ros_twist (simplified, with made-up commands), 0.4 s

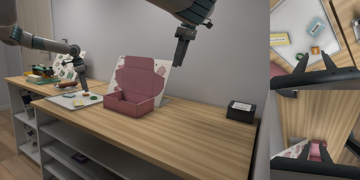R 740 -227 277, -2 21 -98, -99 -11 0, 37. L 609 369 52, 21 -7 -97, 31 95 0, 57. Base. Camera -37 -671 375, 71 65 -26, 68 -73 4

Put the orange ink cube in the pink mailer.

right_twist: {linear: {x: 0.000, y: 0.000, z: 0.000}, angular: {x: 0.00, y: 0.00, z: 0.00}}
right_gripper: {position: 0.037}
left_twist: {linear: {x: 0.000, y: 0.002, z: -0.045}, angular: {x: 0.00, y: 0.00, z: 0.00}}
left_gripper: {position: 0.057}
cmd_vel: {linear: {x: 0.000, y: 0.000}, angular: {z: 0.000}}
